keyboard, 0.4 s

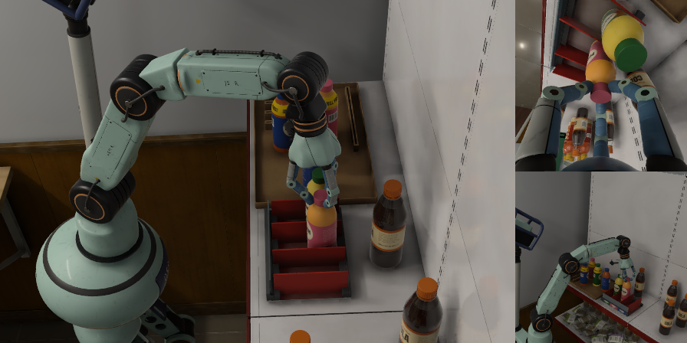R 66 1021 953, 12 97 -21, 99 -13 -2, 25, tips 0 -21 146, 18 10 146, -17 10 146. Base. Camera 1199, -4 70 71, 100 6 0

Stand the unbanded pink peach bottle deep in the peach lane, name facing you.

> f7 thumb 0 -27 14 index 31 18 21 middle -31 19 22
